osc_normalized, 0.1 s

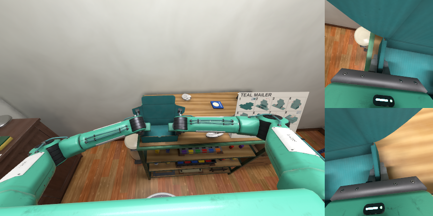R 555 -115 34, 47 -1 -88, 0 -100 1, 9. L 562 105 32, 46 0 -89, 0 -100 0, 10. Base. Camera 132 -4 662, 71 -3 -71, -5 -100 0

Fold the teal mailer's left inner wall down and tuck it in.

[0.003, 0.000, -0.002, 0.000, 0.000, 0.000, 0.86, 0.001, 0.000, 0.035, 0.000, 0.000, 0.000, 0.85, 0.000, 0.000, 0.000]
